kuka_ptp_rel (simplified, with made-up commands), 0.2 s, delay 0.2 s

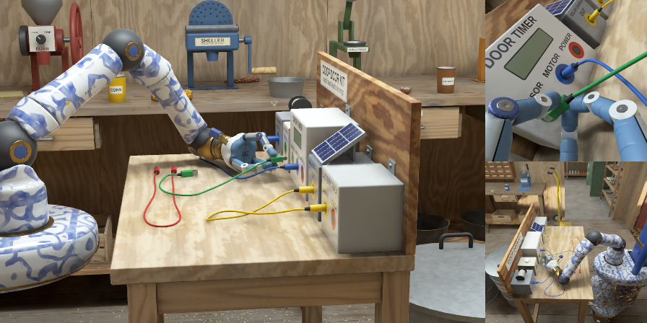R joints -32 51 0 93 -90 88 -43, 623 56 47, 54 -84 -2, -12 -5 -99, 7, tips 0 -15 145, 9 8 143, -5 7 142. Torso joints 405. Base. Camera 304 -1695 474, 14 96 -23, 99 -15 -1

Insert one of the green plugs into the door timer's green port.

PTP_REL {A1 0.18, A2 1.54, A3 0.03, A4 -3.54, A5 2.74, A6 2.19, A7 -1.93}
GRIP(0.0)
